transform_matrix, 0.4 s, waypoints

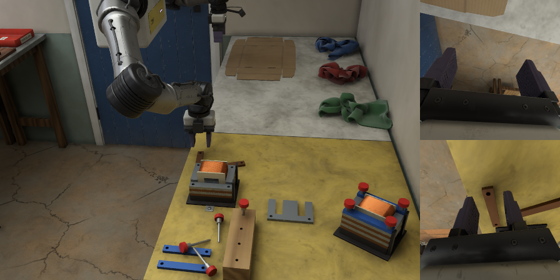R 273 -298 51, 1 -3 -100, 100 4 0, 40. L 263 365 179, 0 0 -100, 0 -100 0, 94. Base. Camera 488 -1437 793, -13 83 -54, 99 13 -4
right matrix: -0.035 0.999 0.005 0.273 0.999 0.036 -0.034 -0.298 -0.035 0.004 -0.999 0.051; gripper: 0.040
left matrix: 1.000 0.001 -0.001 0.263 0.001 -1.000 0.001 0.365 -0.001 -0.001 -1.000 0.179; gripper: 0.094
base: 0.000 0.000 0.000

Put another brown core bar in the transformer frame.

right matrix: -0.035 0.999 0.004 0.269 0.999 0.035 -0.033 -0.291 -0.033 0.003 -0.999 0.049
left matrix: 1.000 0.000 -0.001 0.262 0.000 -1.000 0.000 0.364 -0.001 0.000 -1.000 0.179
base: 0.001 0.000 0.000
